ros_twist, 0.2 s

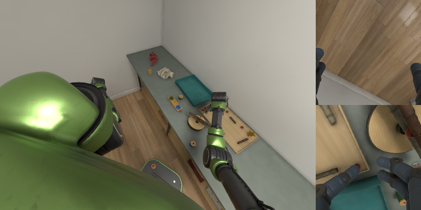R 686 -74 127, 4 18 -98, -71 70 10, 26, tips 0 -22 145, 12 21 146, -12 21 146. L 283 730 73, 0 0 -100, -100 0 0, 126, tips 0 75 145, 12 -74 147, -12 -74 147. Base. Camera 95 41 856, 48 30 -83, 53 -85 0

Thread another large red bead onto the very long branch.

right_twist: {linear: {x: 0.006, y: 0.003, z: -0.006}, angular: {x: 0.02, y: 0.00, z: -0.08}}
right_gripper: {position: 0.026}
right_thumb: {thumb_x: 0.000, thumb_y: 0.000, thumb_z: 0.000}
right_index: {index_x: 0.000, index_y: 0.000, index_z: 0.000}
right_middle: {middle_x: 0.000, middle_y: 0.000, middle_z: 0.000}
left_twist: {linear: {x: 0.000, y: 0.000, z: 0.000}, angular: {x: 0.00, y: 0.00, z: 0.00}}
left_gripper: {position: 0.126}
left_thumb: {thumb_x: 0.000, thumb_y: 0.000, thumb_z: 0.000}
left_index: {index_x: 0.000, index_y: 0.000, index_z: 0.000}
left_middle: {middle_x: 0.000, middle_y: 0.000, middle_z: 0.000}
cmd_vel: {linear: {x: 0.000, y: 0.000}, angular: {z: 0.00}}
